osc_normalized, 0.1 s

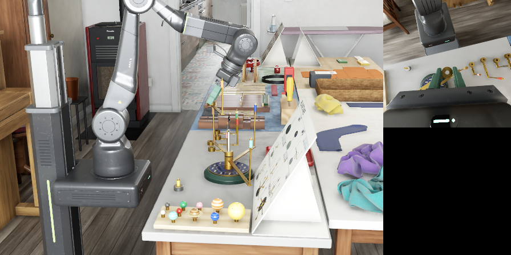R 409 14 1012, -50 9 -86, 17 99 0, 27. Camera 566 -1750 1435, -12 95 -28, 99 12 -2

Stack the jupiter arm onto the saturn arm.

[0.045, -0.074, -0.012, -0.005, 0.000, -0.111, 0.73]
